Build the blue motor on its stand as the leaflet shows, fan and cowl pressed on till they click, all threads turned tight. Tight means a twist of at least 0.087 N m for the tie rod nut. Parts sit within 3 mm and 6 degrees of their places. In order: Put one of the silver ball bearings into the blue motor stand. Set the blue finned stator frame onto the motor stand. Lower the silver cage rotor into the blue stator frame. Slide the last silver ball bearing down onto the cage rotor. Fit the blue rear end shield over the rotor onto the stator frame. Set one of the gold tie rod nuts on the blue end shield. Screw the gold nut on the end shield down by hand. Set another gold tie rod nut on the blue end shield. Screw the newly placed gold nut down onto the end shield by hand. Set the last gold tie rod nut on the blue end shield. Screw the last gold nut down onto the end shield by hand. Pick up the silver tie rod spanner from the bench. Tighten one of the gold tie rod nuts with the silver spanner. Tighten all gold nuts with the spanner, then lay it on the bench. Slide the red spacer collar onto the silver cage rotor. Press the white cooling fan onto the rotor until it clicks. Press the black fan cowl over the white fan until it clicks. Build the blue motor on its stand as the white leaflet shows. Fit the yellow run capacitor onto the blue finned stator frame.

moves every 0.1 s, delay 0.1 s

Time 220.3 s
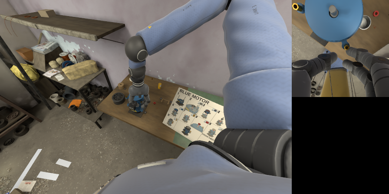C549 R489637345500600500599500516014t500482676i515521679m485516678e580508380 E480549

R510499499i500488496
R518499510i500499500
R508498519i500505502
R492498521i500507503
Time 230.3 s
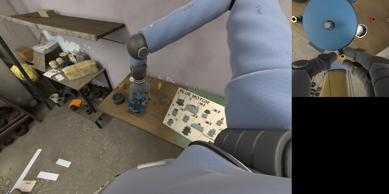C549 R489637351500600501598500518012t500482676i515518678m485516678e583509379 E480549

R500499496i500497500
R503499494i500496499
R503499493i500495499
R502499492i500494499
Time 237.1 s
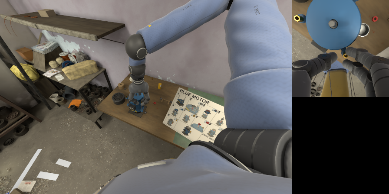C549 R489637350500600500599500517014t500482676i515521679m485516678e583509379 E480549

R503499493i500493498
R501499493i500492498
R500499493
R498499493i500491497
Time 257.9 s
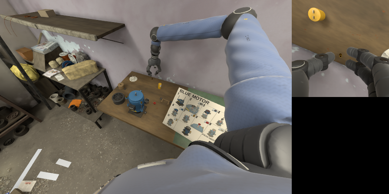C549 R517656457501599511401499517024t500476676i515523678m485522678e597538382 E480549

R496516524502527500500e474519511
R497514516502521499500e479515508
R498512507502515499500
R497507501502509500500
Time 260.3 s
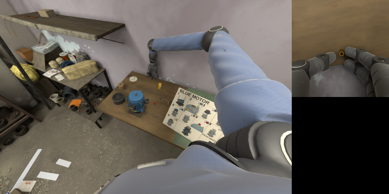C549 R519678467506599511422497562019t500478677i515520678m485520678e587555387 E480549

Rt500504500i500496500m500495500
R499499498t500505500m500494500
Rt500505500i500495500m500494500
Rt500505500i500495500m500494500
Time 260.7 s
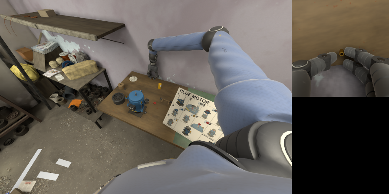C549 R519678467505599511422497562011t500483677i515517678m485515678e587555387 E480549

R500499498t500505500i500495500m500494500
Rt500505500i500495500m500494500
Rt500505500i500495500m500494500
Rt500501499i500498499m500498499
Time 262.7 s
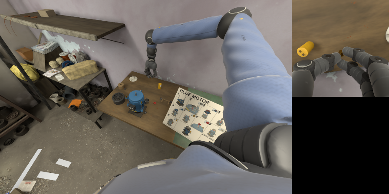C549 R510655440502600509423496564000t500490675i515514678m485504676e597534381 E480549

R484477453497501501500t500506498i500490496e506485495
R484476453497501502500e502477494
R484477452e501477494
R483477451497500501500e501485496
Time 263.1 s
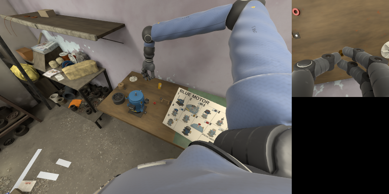C549 R503645420500600507424496565000t500490676i515513678m485504676e599524379 E480549

R484477452497501501500e502491497
R484477453497501502500e501492497
R484478452e498481495
R484478453497500501500e494474494
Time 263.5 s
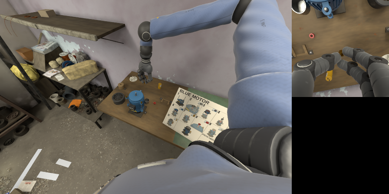C549 R497636399498600504425496565000t500490676i515513678m485504676e599517377 E480549

R485479458497500501500e495480495
R487482464498501501500e498489497
R491487473498501501500e500494498
R494491482
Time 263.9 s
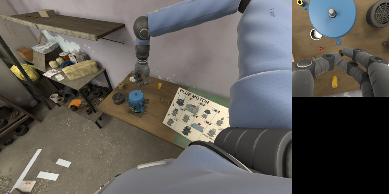C549 R492628385496600502425496566000t500490676i515513678m485504676e597510375 E480549

R497495491
R498498496
hold
hold
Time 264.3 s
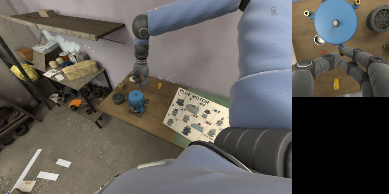C549 R491628382496600501425496566000t500490676i515513678m485504676e597509375 E480549

R499502499502500501500
R500505498504500502500
R500509498506500502500
R500511498508499503500
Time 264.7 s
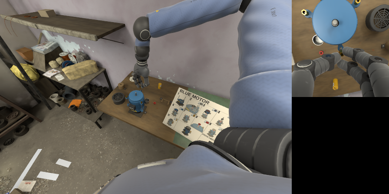C549 R491630383494600506425491566000t500490676i515513678m485504676e598511375 E480549

R499511498506499502500
R499509498503500501500
R499505499502500501500
hold
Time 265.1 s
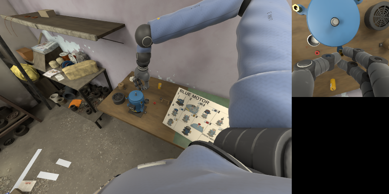C549 R491635383492599513425486565000t500490676i515513678m485504676e599514376 E480549

hold
hold
R499499498i500489495m500497499
R499500498500501499500
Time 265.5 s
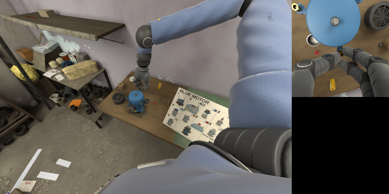C549 R491635383491599513425485565000t500490676i515513678m485504676e599514376 E480549

R499502498
R499502498
R500502499e501502500
R500503499e501501500
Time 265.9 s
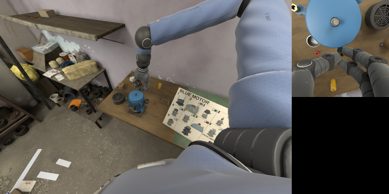C549 R491636382492599513426486565000t500490676i515513678m485503676e598514376 E480549

R499498498e503503500
hold
hold
hold
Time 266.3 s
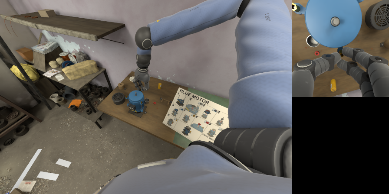C549 R491636382492599513426486565000t500490676i515513677m485503676e598515376 E480549

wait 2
Rt500506498i500491497
Rt500503499i500496499m500499500
Rt500499500i500501500m500501500
Rt500498500i500501500m500502500
Rt500497500i500503500m500503500
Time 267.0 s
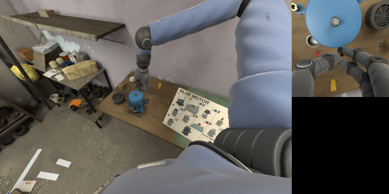C549 R491636382492599513425486565000t500488676i515514678m485504676e598514376 E480549

R499499499t500496500i500503500m500504500
Rm500504500
Rt500497500m500507501
Ri500499500m500507502
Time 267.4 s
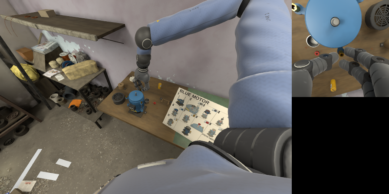C549 R491636382492599513425486565007t500484676i515517678m485509676e598515376 E480549

Rm500506502
Rt500499500m500504501
hold
hold
R499499498499501499500m500501500
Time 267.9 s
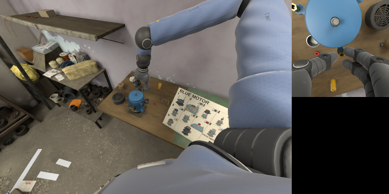C549 R491636382492599513425486565011t500483676i515516678m485515678e598515376 E480549

R498499498498503498500
R497500498496505497500
R497501497494507497500
R497500497494507497500
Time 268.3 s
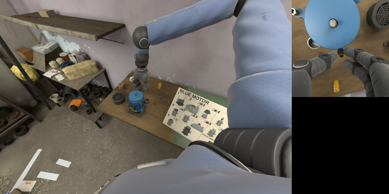C549 R490637382497600507430493571011t500483676i515516678m485516678e594514378 E480549

R497499498495506497500
R498500498496505498500
R499500498497503499500
hold
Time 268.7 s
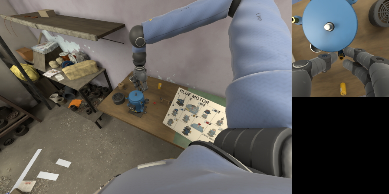C549 R490637381500600501435499576011t500483676i515516678m485516678e591515379 E480549

hold
hold
R504499497500501499500
R508499496
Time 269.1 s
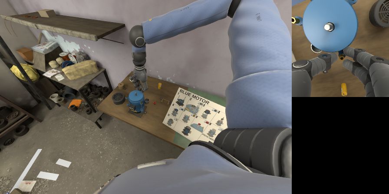C549 R490637381500600500436500577011t500483676i515516678m485516678e591515379 E480549

R506499497500501500500
hold
R501499501i500497499
R501499504i500496499
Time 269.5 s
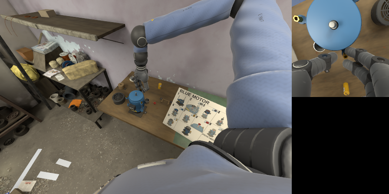C549 R492637381500600500436500577013t500483676i515519679m485516678e593515378 E480549

R502499505
R504499504i500495498
R505499502
R506499501i500493498
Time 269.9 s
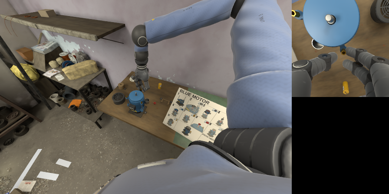C549 R494637383500600500436500577013t500483676i515520679m485516678e595516378 E480549

R506499500e506498497
R505498498i500491497e506498497
R505498496i500490497
R506499495i500489496
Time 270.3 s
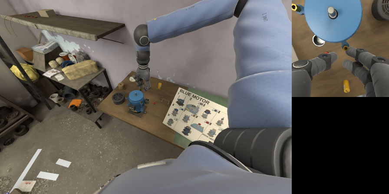C549 R496637383500600500437500577014t500483676i515521680m485516678e597515377 E480549

R507499498i500488496
R506499503i500486495
R494499508i500489496
R480499508i500501500
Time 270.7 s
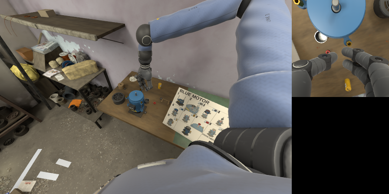C549 R497637385500600500437500577008t500482676i515509675m485516678e597515377 E480549

R476499495i500506502
R483499481i500508503
R496498481i500505502e499499500
R507498490
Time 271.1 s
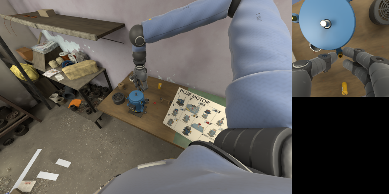C549 R491637381501600500436500577011t500483676i515516678m485516678e592514379 E480549

R507499496
R503499499
R500499503i500496499
R501499505i500495499
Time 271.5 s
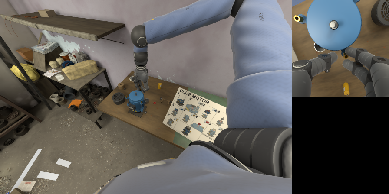C549 R492637381500600500436500577013t500483676i515519679m485516678e593515378 E480549

R503499505i500495499
R504499504i500495499
R505499502i500494498
R505498501i500493498
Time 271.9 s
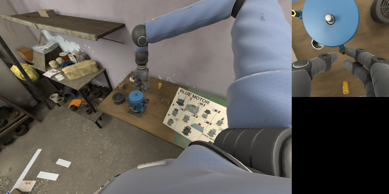C549 R493637383500600500436500577013t500483676i515520679m485516678e595515378 E480549

R506498500i500492497
R506499498i500491497
R506499496i500490497
R506498495
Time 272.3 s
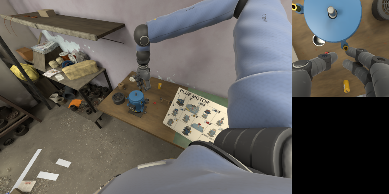C549 R496637383500600500437500577013t500483676i515520679m485516678e597516377 E480549

R506498498i500488496
R505499503i500487495
R493499507i500488495e494499502
R480498508i500501500
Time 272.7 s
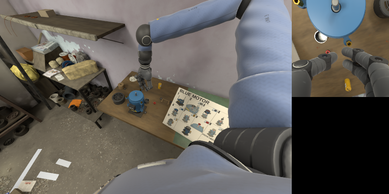C549 R496637385500600500437500577008t500482676i515509675m485516678e597515377 E480549

R477498495i500506502
R483499481i500508503
R496499482i500505502
R507499490i500502501
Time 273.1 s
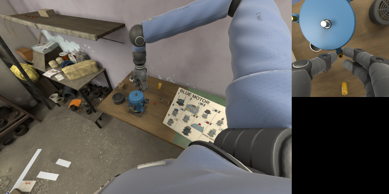C549 R491637381501600500436500577011t500483676i515516678m485516678e592515379 E480549

R508499496
R503499499
R500499503i500496499
R501499505
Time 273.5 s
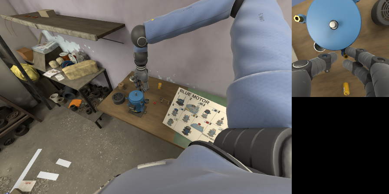C549 R492637381500600500436500577013t500483676i515519679m485516678e593515378 E480549

R503499505i500496499
R504499504i500495498
R505499502i500494498
R505499501i500493498
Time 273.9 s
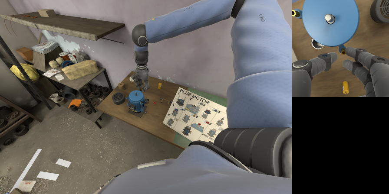C549 R493637383500600500436500577013t500483676i515520679m485516678e595515378 E480549

R506499500e506499498
R506499498i500491497
R506498496
R506498495i500490496
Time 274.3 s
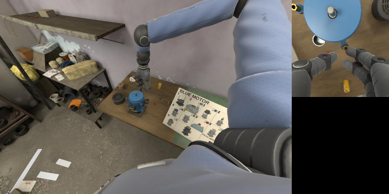C549 R496637383500600500437500577013t500482676i515520679m485516678e597515377 E480549

R507499498i500489496
R505499503i500488496
R493498508
R480499509i500502501
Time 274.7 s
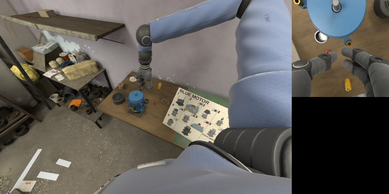C549 R497637385500600500437500577008t500482676i515509675m485516678e597516377 E480549

R477500495i500506502
R482499481i500507502
R491498483e494498501
R498498492i500502501
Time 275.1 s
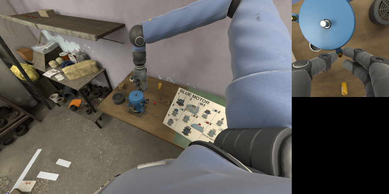C549 R490637381501600500436500577011t500483676i515515677m485516678e591514379 E480549

hold
hold
hold
hold
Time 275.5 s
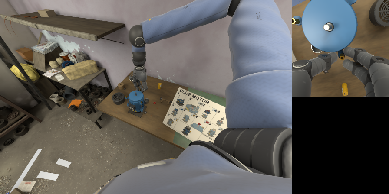C549 R490637381500600500436500577011t500483676i515516678m485516678e590514379 E480549

R504499497
R508498496500499500500
R507498497
hold
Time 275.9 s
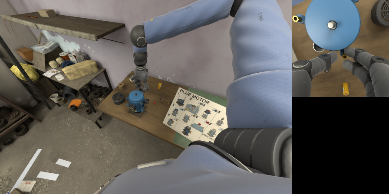C549 R492637381500600500436500577012t500483676i515519679m485516678e593515378 E480549

R500499502
R501499504i500496498
R502499505i500495498
R503499504500500500500
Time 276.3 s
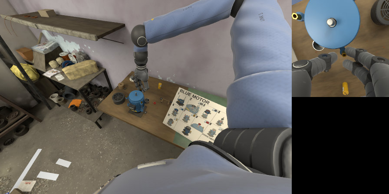C549 R492637382500600500436500577012t500483676i515519679m485516678e594515378 E480549

R505499502i500494498
R506499501
R506498500i500493498
R506498498i500492498
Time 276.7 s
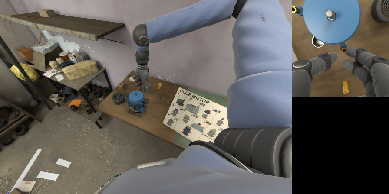C549 R495637384500600500436500577013t500483676i515520679m485516678e596515377 E480549

R506499496i500491498
R505499495i500490497
R506499498i500489497
R505499503i500488496
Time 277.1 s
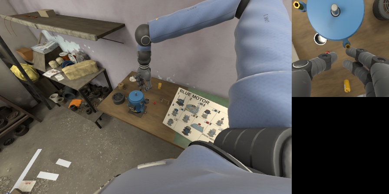C549 R497637383500600500436500577011t500483676i515517678m485516678e599516376 E480549

R493498508i500491497e494499502
R480499508i500501500e481497506
R477499495i500506502
R483499480i500507502
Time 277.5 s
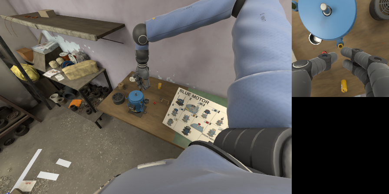C549 R492637385500600500436501577009t500483676i515512677m485516678e592515378 E480549

R496498481
R507498490
R508499497
hold
